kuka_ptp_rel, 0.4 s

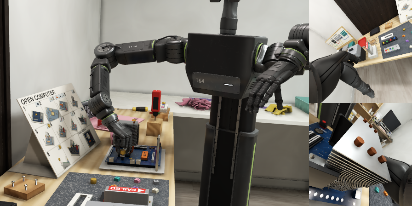R joints 72 71 -108 108 116 -49 -91, 345 -255 62, 0 1 -100, -28 96 0, 7, tips 8 25 105, 17 53 105, 5 37 62, -8 34 55, -18 34 50. L joints 132 74 -123 113 99 -56 6, 494 294 351, 0 0 -100, -87 50 0, 81, tips 13 10 103, 18 -89 104, 3 -90 105, -11 -90 102, -24 -88 86. Torso joints 748. Base. Camera 1341 517 513, -82 -53 -20, -55 83 6

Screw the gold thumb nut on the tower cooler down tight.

R: PTP_REL {A1 0.00, A2 0.04, A3 -0.01, A4 0.05, A5 -0.02, A6 0.02, A7 0.00}
R: GRIP(11.5)
R: SET_thumb({thumb_x -3.6, thumb_y -20.6, thumb_z 4.7})
R: SET_index({index_x -4.4, index_y 19.9, index_z 5.2})
L: PTP_REL {A1 0.04, A2 0.05, A3 0.01, A4 0.07, A5 -0.03, A6 -0.03, A7 0.04}
